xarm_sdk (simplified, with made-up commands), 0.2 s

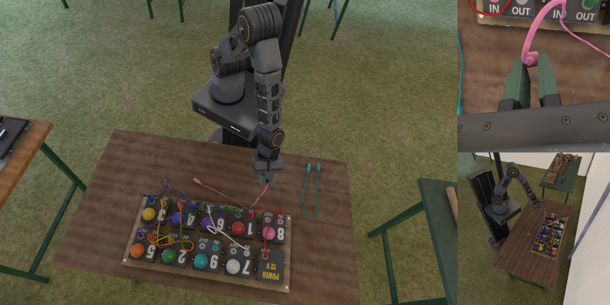R 320 339 159, 37 26 -89, 62 -78 4, 13. Base. Camera 785 444 1058, -46 -27 -84, -54 84 3
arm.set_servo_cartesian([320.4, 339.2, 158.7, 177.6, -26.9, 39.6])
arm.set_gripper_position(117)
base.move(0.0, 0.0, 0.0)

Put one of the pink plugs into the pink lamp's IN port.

arm.set_servo_cartesian([328.4, 401.7, 153.0, 179.4, -30.8, 27.8])
arm.set_gripper_position(0)
